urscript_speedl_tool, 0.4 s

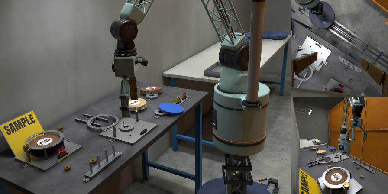R -98 539 1257, 0 100 0, -14 0 -99, 176. Base. Camera 1619, -2 36 93, 100 6 0

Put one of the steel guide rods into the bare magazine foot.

speedl(in_tool([0.000, 0.000, 0.093, 0.00, 0.00, 0.00]), a=5)
rq_move(0)
set_base([0.000, 0.000, 0.000])
